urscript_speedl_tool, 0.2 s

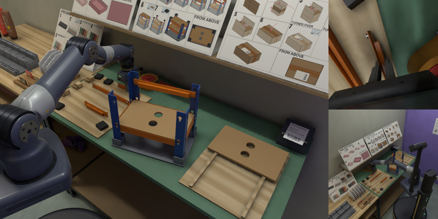R -178 794 1193, 0 100 0, 60 0 80, 12. Base. Camera 817, 1 62 79, 100 -2 0

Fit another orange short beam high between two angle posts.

speedl(in_tool([-0.005, -0.006, -0.088, 0.00, 0.00, 0.00]), a=5)
rq_move(254)
set_base([0.000, 0.000, 0.00])
